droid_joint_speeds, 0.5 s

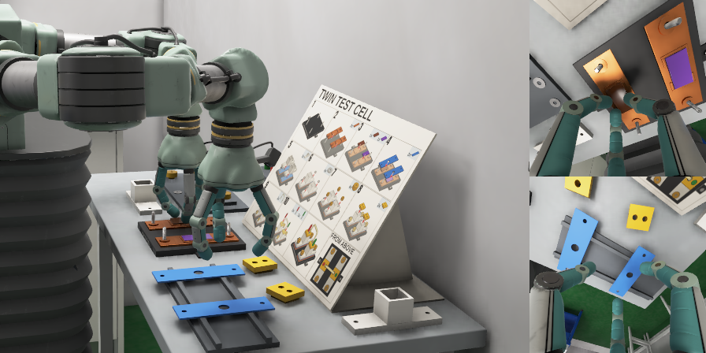R joints 120 74 -121 124 -116 101 -74, 368 -381 99, -1 0 -100, 0 -100 0, 72, tips 0 -44 147, 38 22 146, -38 22 146. L joints 86 10 -94 111 -130 106 -22, 388 -28 34, 1 0 -100, 1 -100 0, 18, tips 0 18 147, 12 -11 145, -12 -11 145. Torso joints 341. Base. Camera 10 -1537 535, 32 91 -27, 95 -32 4

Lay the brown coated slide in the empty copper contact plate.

[0.00, 0.00, 0.00, 0.00, 0.00, 0.00, 0.00, 0.49, 0.000, 0.000, 0.000, 0.000, 0.000, 0.000, 0.000, 0.000, 0.000, -0.02, 0.01, 0.01, -0.07, 0.07, -0.01, -0.08, 0.98, 0.000, 0.000, 0.000, 0.000, 0.000, 0.000, 0.000, 0.000, 0.000, 0.000, 0.000, 0.000, 0.000]
